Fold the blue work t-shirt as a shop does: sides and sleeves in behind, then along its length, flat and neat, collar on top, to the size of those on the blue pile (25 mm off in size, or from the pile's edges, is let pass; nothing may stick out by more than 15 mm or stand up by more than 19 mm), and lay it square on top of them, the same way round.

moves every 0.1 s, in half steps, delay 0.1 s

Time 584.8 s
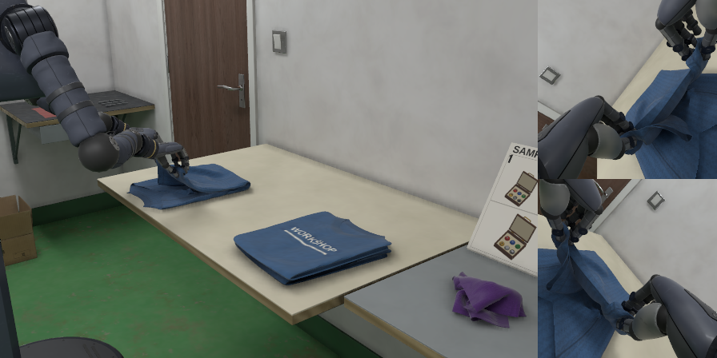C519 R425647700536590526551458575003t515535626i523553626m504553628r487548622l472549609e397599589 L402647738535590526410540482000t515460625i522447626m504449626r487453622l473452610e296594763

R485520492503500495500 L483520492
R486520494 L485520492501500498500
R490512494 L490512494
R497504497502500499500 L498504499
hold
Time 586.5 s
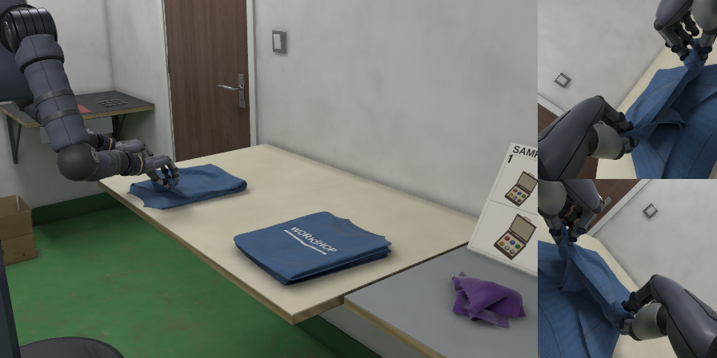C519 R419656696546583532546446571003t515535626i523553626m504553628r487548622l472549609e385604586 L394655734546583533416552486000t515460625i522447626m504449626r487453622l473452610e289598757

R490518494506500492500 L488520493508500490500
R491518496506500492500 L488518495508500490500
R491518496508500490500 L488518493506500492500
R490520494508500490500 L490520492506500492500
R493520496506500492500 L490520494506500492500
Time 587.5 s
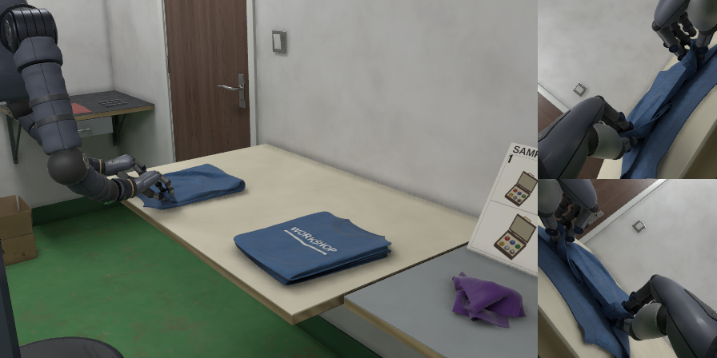C519 R415665695558570541536432564003t515535626i523553626m504553628r487548622l472549609e379607590 L390665732558570542426567493000t515460625i522447626m504449626r487453622l473452610e288603749

R500500500
hold
hold
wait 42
R500500500497500505500t502523491i497487495m500490495r500500499l500501500 L498500501495498505500t502480492i498512495m500506497r500499500l499498500
R501498498494500510500t501509496i498501499m500502498r499511501l497509502 L498500501491498511500t501495497i499500499m500494499r499489502l498491501
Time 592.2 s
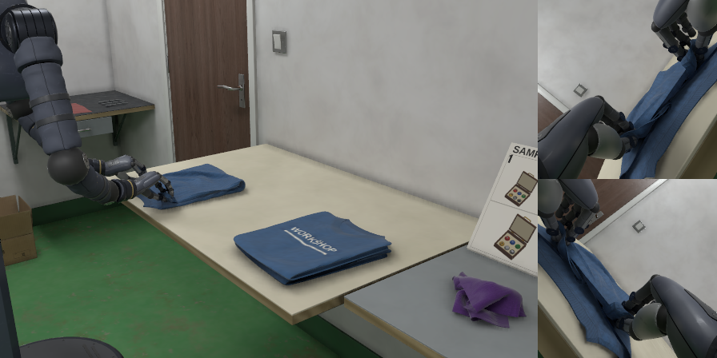C519 R415665695558570541536433564003t515535626i523553626m504553628r487548622l472549609e379607589 L390665732558570542425566493000t515460625i522447626m504449626r487453622l473452610e288603749

R499498496492500515500t500488499i500519500m500522500r499527501l498525502 L498500501489500513500t500517500i499481500m500478500r497470503l497476502
R499500496490500515500t500475499i499527499m501526498r498535501l500533500 L496498501490500515500t500526500i500470500m501473501r498466500l499469501
R499498498486500518500t500472499i499524499m501522498r500524499 L496498501486500518500t500531500i499475499m501474499r500474499
R501496498485500521500t500482500i499517499m500512498r502511498 L496498501485500521500t500519500i499484499m500485499r503489497
R501498498484500523500i500507499m500506499r502504499l502506499 L499496502484500523500i499495499r502496498l502493498e505484526
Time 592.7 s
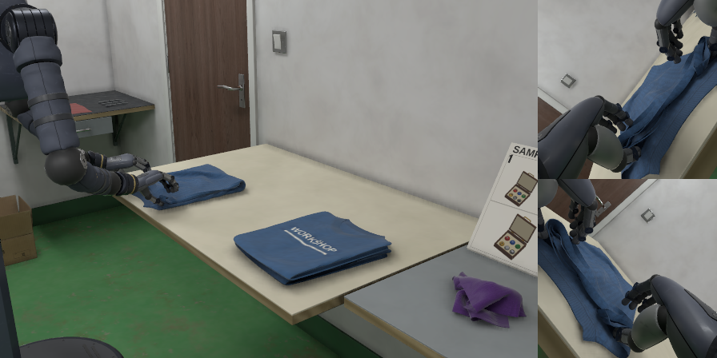C519 R415665694546582533546446571050t515513624i521579626m504579626r486581623l471582610e379605586 L389665731546582533416553485050t515485624i521420626m504420626r485418623l471420611e286601752

R501498498482500526500 L498496501482500524500m500498500l502495498
R499496498482500526500 L498498501482500524500
R499496496484500523500t500501500 L496498501484500523500
R499498496485500521500 L496496499485502521500
R499498496487500520500 L496496499487502520500
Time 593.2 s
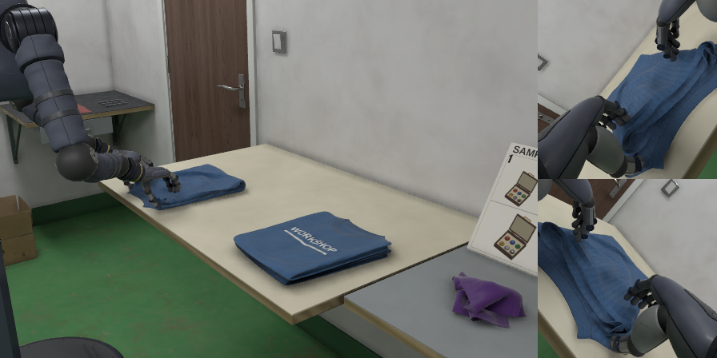C519 R414665692527595519555469577059t515509625i521583625m504583625r487584622l473586610e389602587 L387665731526595519407530479059t515490625i521417625m504416625r487416621l473414609e289596759

R499498496486500518500 L496498501486500518500
R499498496488500518500e538486508 L496500501488498516500
R499498496490500515500 L496498501490500515500
R499500496491500513500 L496498501490500515500
R499500496493500512500 L496500501491500513500
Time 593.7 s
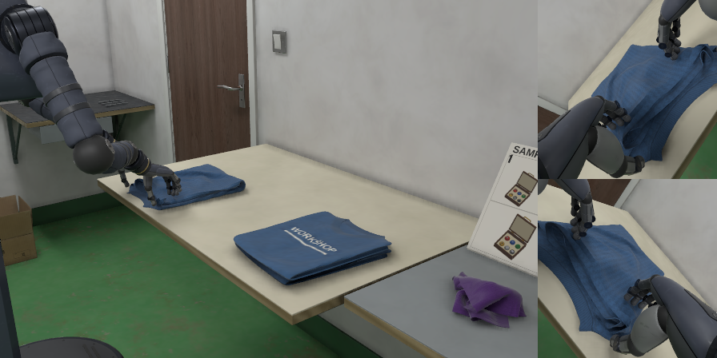C519 R413665691511599508559487580058t515510625i521583625m504583625r487584622l473586610e397599589 L386665731511599508404512477059t515490625i521417625m504416625r487416621l473414609e293593764

R497500497492500510500 L496500499492500508500
R497498497492500508500 L494500500494500508500
R497500497494500508500 L496500499496500507500
R499502496496500507500 L496502499496500507500
R501500496497500505500 L496502499495500505500
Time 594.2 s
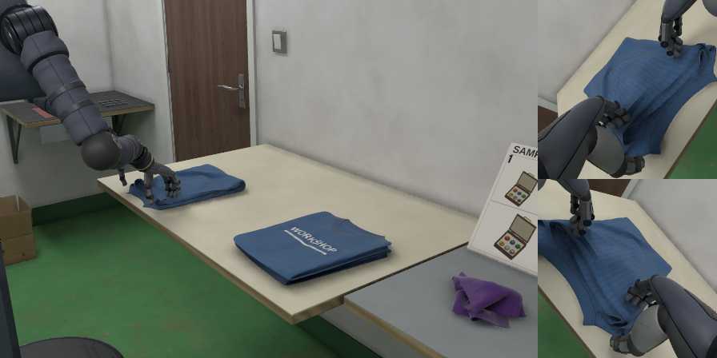C519 R412665690502600501559498581058t515510625i521583625m504583625r487584622l473586610e400598590 L384665730502600501403502476059t515490625i521417625m504416625r487416621l473414609e295591766

hold
hold
hold
hold
R500506500 L500502500
R500510500 L500504500
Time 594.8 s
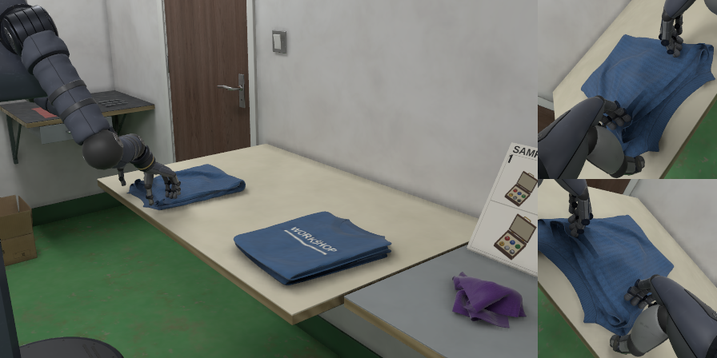C519 R412665689500600501559499581058t515510625i521583625m504583625r487584622l473586610e401598590 L383665730500600500403500476059t515490625i521417625m504416625r487416621l473414609e295591766

R500508500 L500506500
R500506500
R497504497 L497502497
R493500496 L495502495
R490498492 L490500494e499498502
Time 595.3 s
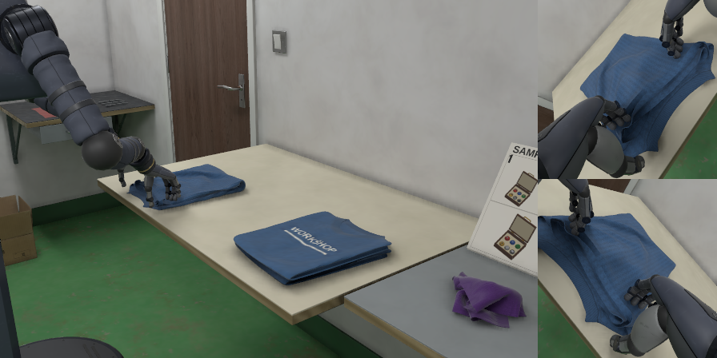C519 R412667689500600501559499581058t515510625i521584625m504583625r487584622l473586610e400598590 L383666730500600500403500476059t515490625i521417625m504416625r487416621l473414609e294591766

R487500491 L488500493e497496503
R487500489 L487500491
R487500489 L487500489
R487500491 L487500491
R487500491 L490500492
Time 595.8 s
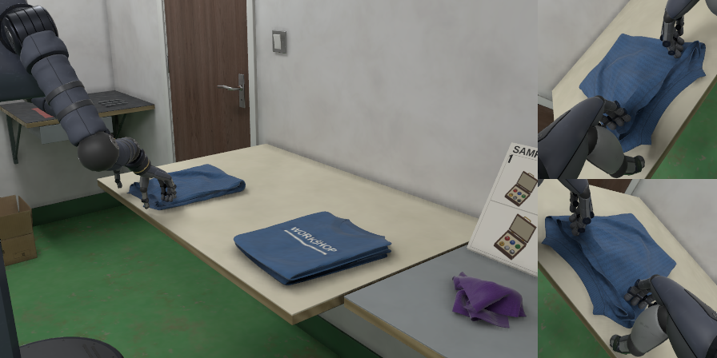C519 R408667686501600501559499581058t515510625i521584625m504583625r487584622l473586610e398598588 L380666728501600500403500476059t515490625i521417625m504416625r487416621l473414609e292591766

R487498491 L490500492
R488498493 L490498492
R490498492 L490498492
R490498492 L490498494
R493498496 L493500496
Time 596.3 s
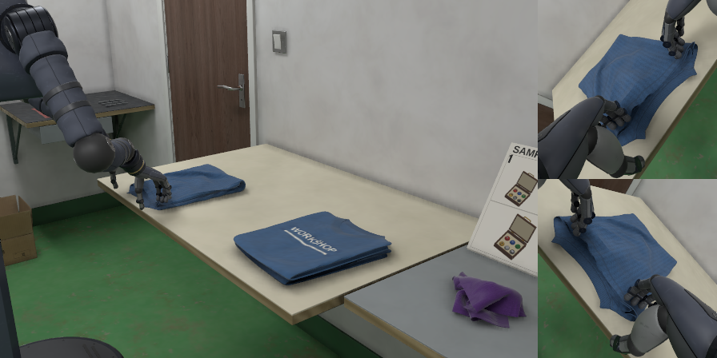C519 R405666684501600501559499581058t515510625i521584625m504583625r487584622l473586610e396598585 L377666726501600500403500476059t515490625i521417625m504416625r487416621l473414609e290591765

L498500499
hold
hold
hold
L500498500
R502492499 L502492501
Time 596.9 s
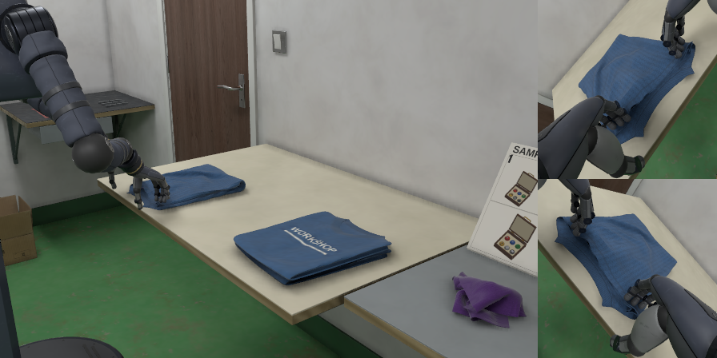C519 R405666684500600501559499581058t515510625i521584625m504583625r487584622l473586610e396598585 L377666725500600500403500476059t515490625i521417625m504416625r487416621l473414609e290591765

R505486503 L505486503
R508486506 L510486506
R510490508 L513490509
R516494512 L521494515
R523498516e519496518 L528498519
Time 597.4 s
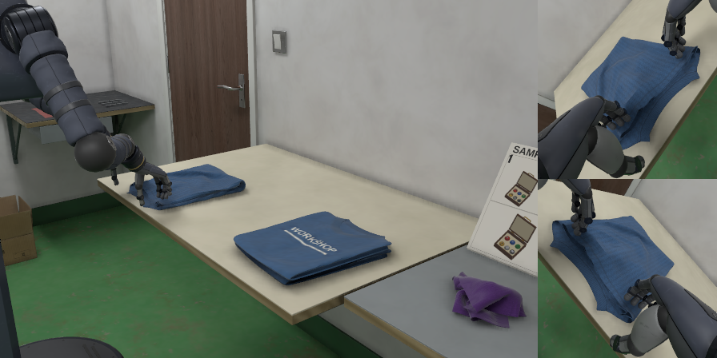C519 R407663686501600501559499581058t515510625i521584625m504583625r487584622l473586610e398597586 L380663728500600500403500476059t515490625i521417625m504416625r487416621l473414609e292590766

R526500520 L531500523
R526502520 L531502523
R521508515 L526506518
R515512510 L518512514
R507514504 L510516508
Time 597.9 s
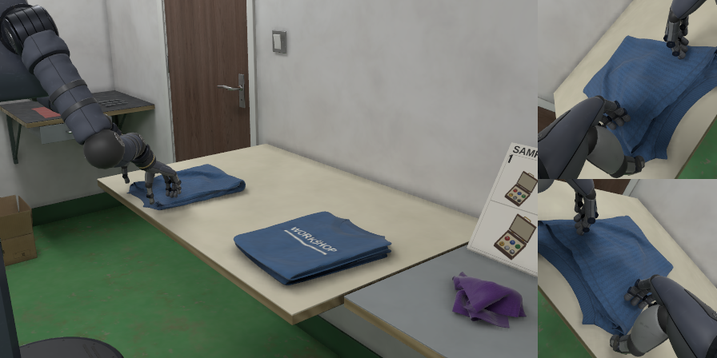C519 R413665690500600500559499581058t515510625i521584625m504583625r487584622l473586610e401597591 L387664733500600500403500476059t515490625i521417625m504416625r487416621l473414609e297590767

R502514501 L505514503
R502512499 L500512500e506500500
R501508502 L500508500
L501504502
R500502500
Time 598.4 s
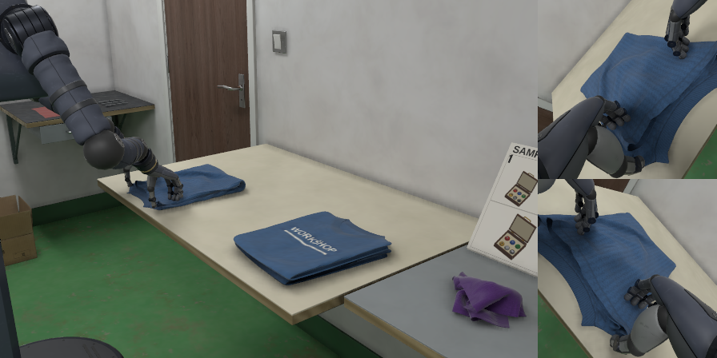C519 R414667690500600501559499581058t515510625i521583625m504583625r487584622l473586610e401598592 L388667733500600500403500476059t515490625i521417625m504416625r487416621l473414609e298591767

hold
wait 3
L500502500
R500502500
L500502500
hold
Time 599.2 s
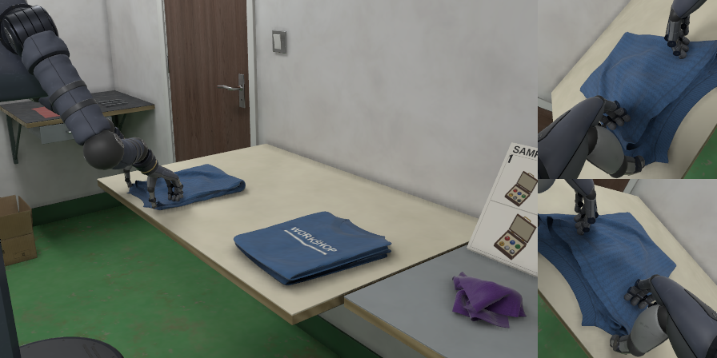C519 R414668690501600501559499581058t515510625i521583625m504583625r487584622l473586610e401598592 L388668733500600500403500476059t515490625i521417625m504416625r487416621l473414609e298591766

L500502500
R500502500
R498502499m500501500 L498502499
L497502497
R495502497 L495500495
R493502496 L492500494
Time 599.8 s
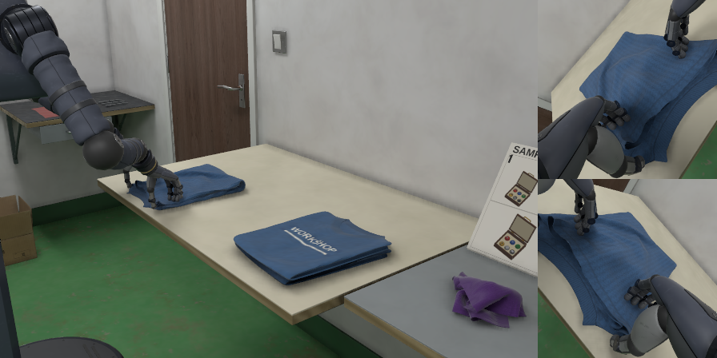C519 R413668690501600501559499581059t515510625i521584625m504584625r487584622l473586610e400598592 L387668733501600500403500476059t515490625i521416625m504416625r487416621l473414609e298591766

R492502494i500499501 L490502494i501501500m500501500
R492502492 L490504492
R490502492m500499500 L488504493
R490502492 L487502491m499501500
R490502492 L487502491
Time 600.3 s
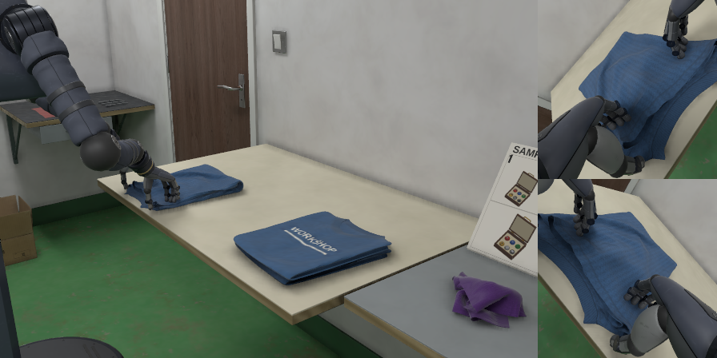C519 R411668688501600501559499581059t515510625i521584626m504584625r487584622l473586610e399598590 L384668731501600500403501476059t515490625i521417625m504416625r487416621l473414609e296592765

R487502491 L485502490
R487502489m500498500 L483502490m500501500
R487502489i500499499 L482502488
R485504490 L482502486i500501500
R484504488 L482502486
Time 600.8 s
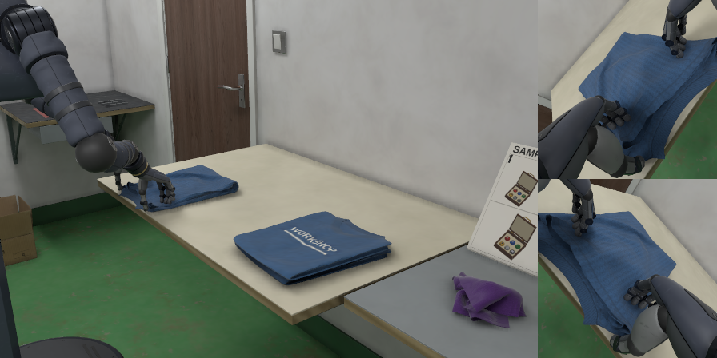C519 R407668686501600501559499581058t515510625i521583625m504583625r487584622l473586610e397599587 L380668728501600500403501476059t515490625i521417625m503416625r487416621l473414609e292592765

R484502488 L482502486i499501500
R484502488 L482504486m501501500
R482502488 L482504486
R482502488 L480502487
R484504488 L482502486
